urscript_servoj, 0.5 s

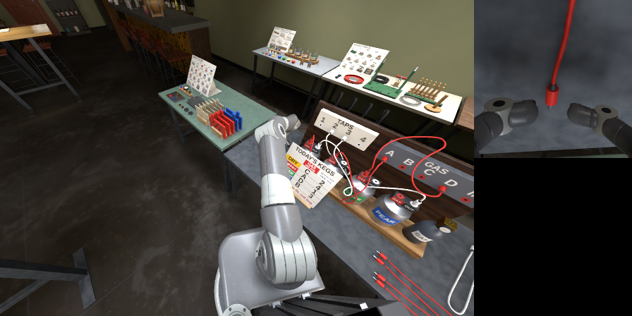R joints 7 77 -43 58 -92 -65 29, 776 -293 815, 30 10 -95, -33 95 0, 29, tips 0 -27 158, 30 124 157, 0 25 160, -30 125 157. Torso joints 805. Base. Camera 15 142 1670, 62 -12 -77, -19 -98 0
servoj([0.1248, 1.3453, -0.7450, 1.0184, -1.6124, -1.1288, 0.5020])
rq_move(207)
set_thumb([0.000, -0.027, 0.158])
set_index([0.030, 0.124, 0.157])
set_middle([0.000, 0.025, 0.160])
set_ring([-0.030, 0.125, 0.157])
set_torso([0.805])
set_base([0.000, 0.000, 0.0000])

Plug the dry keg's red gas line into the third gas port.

servoj([0.1235, 1.3982, -0.7635, 0.9356, -1.6448, -1.1411, 0.6144])
set_index([0.030, 0.125, 0.157])
set_middle([0.000, 0.025, 0.159])
set_base([0.000, 0.000, -0.0001])
